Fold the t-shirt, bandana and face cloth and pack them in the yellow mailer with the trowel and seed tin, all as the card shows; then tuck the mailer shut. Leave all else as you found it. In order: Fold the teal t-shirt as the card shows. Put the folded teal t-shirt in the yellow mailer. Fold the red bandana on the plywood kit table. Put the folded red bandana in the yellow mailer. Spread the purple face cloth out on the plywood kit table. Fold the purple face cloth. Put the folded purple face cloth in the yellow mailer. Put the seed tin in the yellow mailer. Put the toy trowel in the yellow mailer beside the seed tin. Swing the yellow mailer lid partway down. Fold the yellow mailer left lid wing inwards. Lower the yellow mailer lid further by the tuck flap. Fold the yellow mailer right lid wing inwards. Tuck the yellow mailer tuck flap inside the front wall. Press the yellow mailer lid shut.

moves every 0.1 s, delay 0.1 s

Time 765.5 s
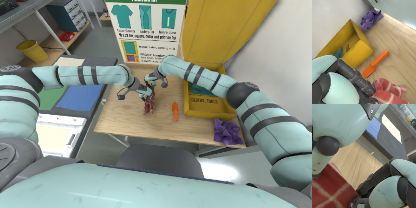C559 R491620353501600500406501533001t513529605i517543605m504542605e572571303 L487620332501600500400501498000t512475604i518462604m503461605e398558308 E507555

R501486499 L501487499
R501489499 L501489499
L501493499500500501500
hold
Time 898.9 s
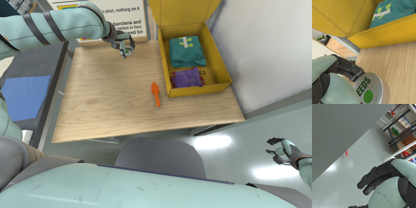C567 R629635254500600499557501582030t513518605i518561606m503561606e596579165 L467592360500600500447500415052t513494605i518428605m504429605e393538300 E507555

L544495490500504499500
L544495491500505500500
L544497491500505500500
L544498492500505499500
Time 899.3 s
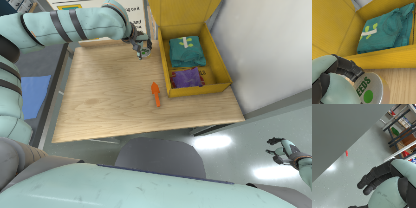C567 R629635254500600499557501582030t513518605i518561606m503561606e596579165 L485590356500600500442500418052t513494605i518428605m504429605e405539309 E507555

L544498493501504499500
L543499493501503500500
L542498493500504500500
L542499494500504499500
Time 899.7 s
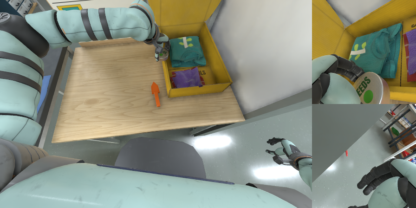C567 R629636254500600499557501582030t513518605i518561606m503561606e595579165 L505590353500600500437500423052t513494605i518428605m504429605e420541315 E507555

L541499495501503499500
L540499496501503500500e538500504
L538499496500503499500e537499502
L536500497500503499500
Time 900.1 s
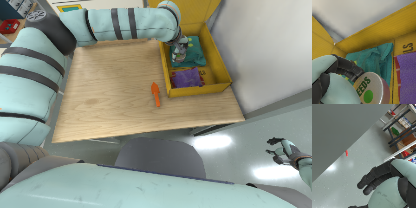C567 R628636254500600499557501582030t513518605i518561606m503561606e595579165 L524590351500600500433500426052t513494605i518428605m504429605e437542318 E507555

L534500498501503499500
L532500499501502499500
L532502500500502500500
L531504500
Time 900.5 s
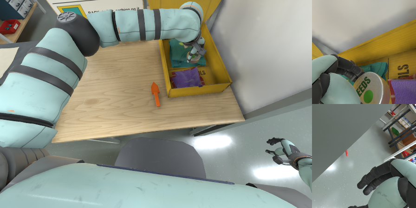C567 R628636255500600499557501582030t513518605i518561606m503561606e595580165 L540591350500600500429500429052t513494605i518428605m504429605e453543317 E507555

L530508501501501499500
L528512501
L522514501
L515514501
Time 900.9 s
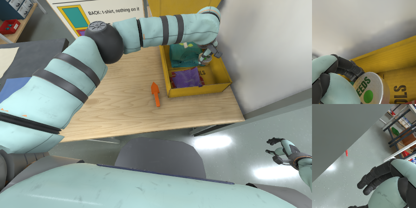C567 R628636255500600499557501582030t513518605i518561606m503561606e595580165 L556595351500600500428500431052t513494605i518428605m504429605e468546313 E507555

L509514500
L504514499
L501514499500501500500
L500513500
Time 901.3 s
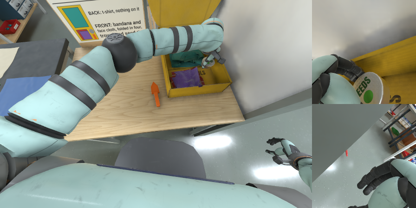C567 R628636255500600499557501582030t513518605i518561606m503561606e595580165 L561602351500600500428500431052t513494605i518428605m504429605e475551310 E507555

L499508500
hold
hold
hold
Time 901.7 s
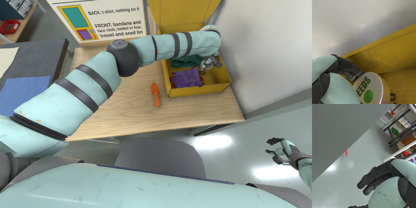C567 R628636255500600499557501582030t513518605i518561606m503561606e595580165 L562607351500600500427500431052t513494605i518428605m504429605e476553309 E507555

hold
hold
L497498499
hold
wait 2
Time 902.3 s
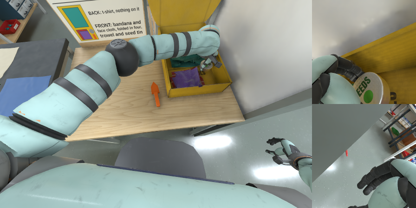C567 R628636255500600499557501582030t513518605i518561606m503561606e595580165 L561607351500600500427500431052t513494605i518428605m504429605e475553309 E507555

L500500498
L500502498
L499504499
L499506500
L499508499
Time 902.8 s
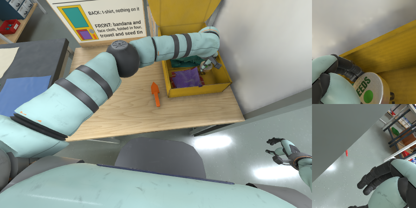C567 R628636255500600499557501582030t513518605i518561606m503561606e595580165 L562608351500600500427500431052t513494605i518428605m504429605e476554309 E507555

L499508499
L499508499
L499508499
L499507499
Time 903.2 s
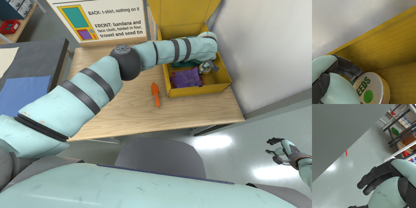C567 R628636255500600499557501582030t513518605i518561606m503561606e595580165 L562613351500600500427500431052t513494605i518428605m504429605e477557307 E507555

L498506499
L497505499
L497503499
L497500498
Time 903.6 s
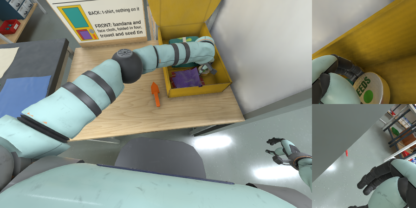C567 R628636255500600499557501582030t513518605i518561606m503561606e595580165 L561617351500600500427500431052t513494605i518428605m504429605e477559307 E507555

hold
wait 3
L499499499t500487499
Lt500491499i499505500m500503500
L499500499t500499500i499499500m500497500
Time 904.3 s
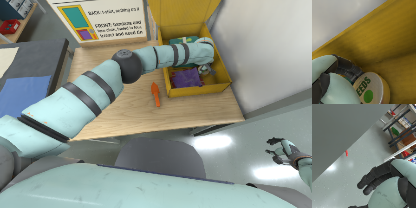C567 R628636255500600499557501582030t513518605i518561606m503561606e595580165 L561617351500600500427500431052t513493605i518428605m504429605e477559307 E507555

Lt500505500i500494500m500493500
Lt500507500i500493500m500493500
L498500499t500507500m500495500
Lt500507499i500498500m500498500
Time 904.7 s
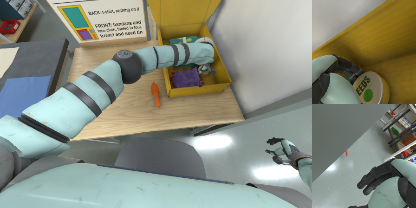C567 R628636255500600499557501582030t513518605i518561606m503561606e595580165 L561617351500600499427499431062t513497605i518422606m503422605e477559307 E507555

L498499499
L498497499
L498494499
L498490499t499500500
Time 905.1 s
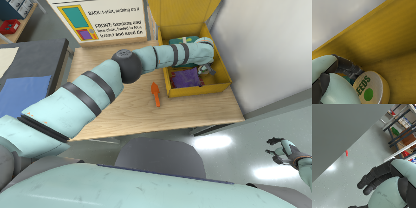C567 R628636255500600499557501582030t513518605i518561606m503561606e595580165 L561617351500600500427500431068t513502604i518421606m503421605e477559307 E507555

L499487499t500498500
L499485499e499490503
L498485499
L498485499
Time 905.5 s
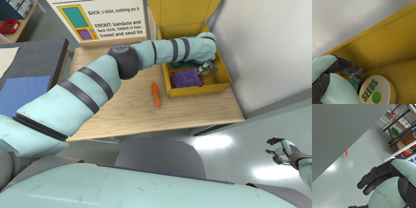C567 R628636254500600499557501582030t513518605i518561606m503561606e595579165 L561612351500600500427500431067t513501604i518421606m503421605e475556308 E507555

L498485498
L498487499
L498490499
L499493499
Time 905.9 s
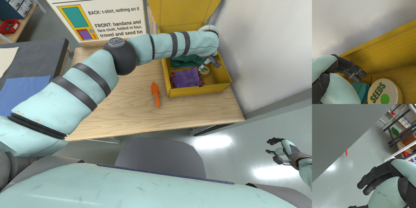C567 R628636254500600499557501582030t513518605i518561606m503561606e595579165 L560607351500600500427500431067t513500604i518421606m503421605e474553310 E507555

hold
hold
hold
L495495501501498500500
L492491504501495500500
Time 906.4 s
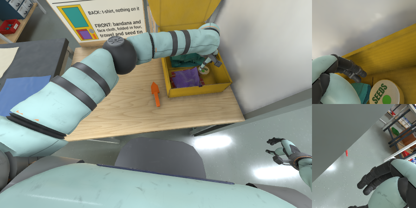C567 R628636254500600499557501582030t513518605i518561606m503561606e595579165 L560606351500600500427500431067t513500604i518421606m503421605e474552310 E507555

L490488506501493501500
L488486508501492501500
L486488509501491502500
L484491510502490502500
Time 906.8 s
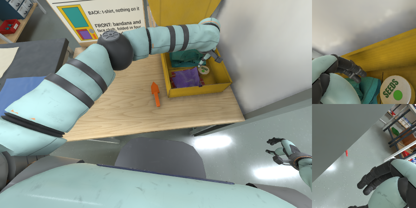C567 R628636254500600499557501582030t513518605i518561606m503561606e595579165 L557602354499600501433500425067t513500604i518421606m503421605e471549311 E507555

L480494510502488503500
L477497510501487504500
L474499511501486504500
L472499510502486504500
